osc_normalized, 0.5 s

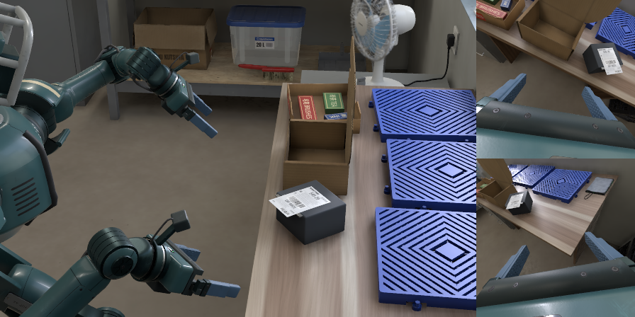R 523 -257 179, 62 54 -57, 66 -75 0, 110. L 445 298 183, 66 15 -74, 23 -97 1, 110. Base. Camera 672 -1206 948, -9 86 -50, 100 10 -2

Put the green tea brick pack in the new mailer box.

[0.000, 0.000, 0.000, 0.000, 0.000, 0.000, -1.00, 0.000, 0.000, 0.000, 0.000, 0.000, 0.000, -1.00, 0.072, 0.395, -0.027]
